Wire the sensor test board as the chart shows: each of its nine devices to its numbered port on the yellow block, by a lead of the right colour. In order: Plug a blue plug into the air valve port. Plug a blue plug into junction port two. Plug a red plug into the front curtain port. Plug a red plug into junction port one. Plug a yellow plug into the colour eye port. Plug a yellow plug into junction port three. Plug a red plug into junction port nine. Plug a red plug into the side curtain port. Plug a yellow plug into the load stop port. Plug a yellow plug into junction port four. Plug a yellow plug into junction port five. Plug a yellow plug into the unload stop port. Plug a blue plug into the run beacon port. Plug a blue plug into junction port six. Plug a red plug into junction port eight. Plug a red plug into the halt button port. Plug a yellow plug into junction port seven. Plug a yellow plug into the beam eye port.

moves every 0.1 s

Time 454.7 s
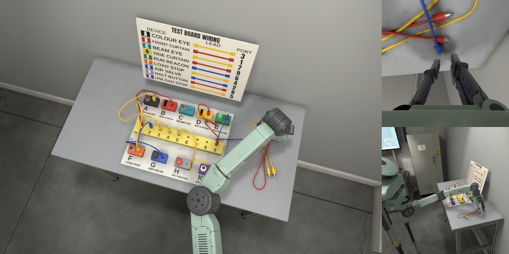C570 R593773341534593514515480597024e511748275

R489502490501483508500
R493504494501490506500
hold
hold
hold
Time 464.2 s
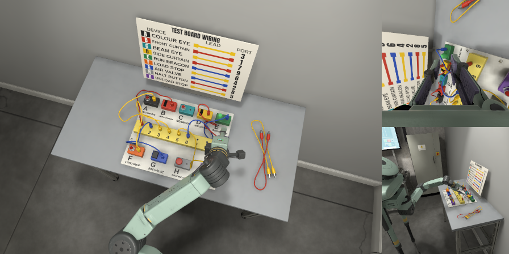C570 R533750334520570569488572431024e450742243

R538501503505523532500
R538502503504523532500
R536504503502523531500
R536506503501523531500
R537507503501524531500e538477520
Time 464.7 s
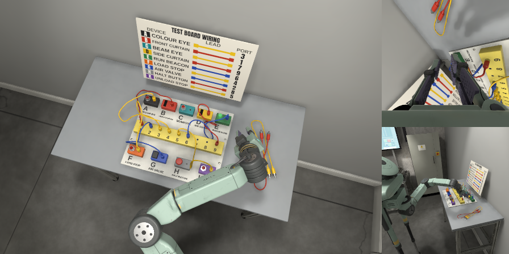C570 R554752336506574567423546456024e468724254

R539508502500525531500e541481520
R540510503499524530500e544484519
R543511503498525530500e549497523
R543516504497524529500e549505522
R541523505496523527500e548503517
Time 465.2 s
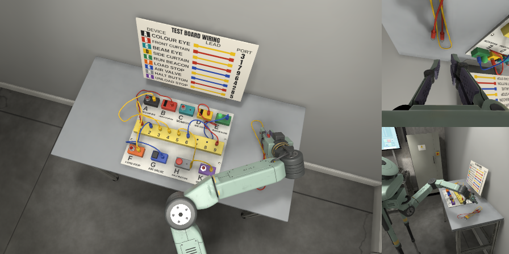C570 R576759338494576564400493499024e493719266

R535527504496520524500e543503513
R524529503497515518500
R513528504498510511500
R506523503499505505500
R504516502
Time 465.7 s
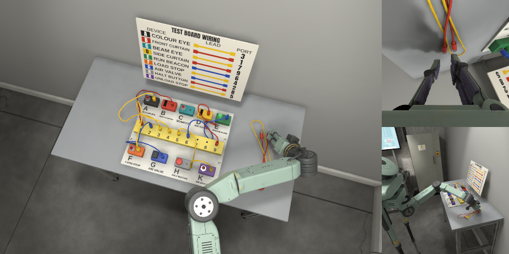C570 R586774340488577563407469520024e508722270

R502507501
hold
hold
hold
R497506501499500500496
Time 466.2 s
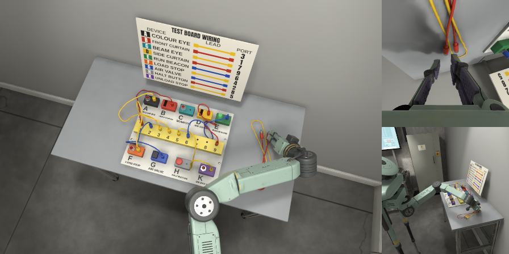C570 R586775340488577563407469520024e509723271

R494512501497501501500
R494515501496501501500
R495515501497500500500
R495513501
R496510500
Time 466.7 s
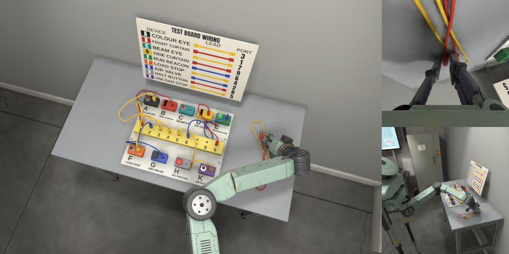C570 R583782340488580559407470522020e507726271

R498505499
hold
hold
R500501500499500501488
hold
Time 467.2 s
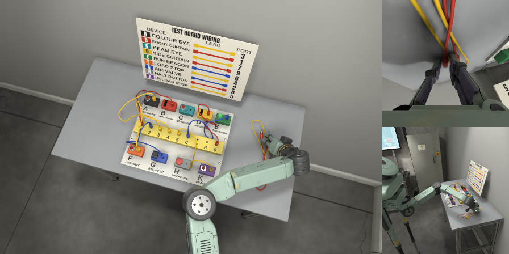C570 R583783340487580559408469522019e507727271

R500501500500500500500
hold
hold
hold
R500500500500500500494
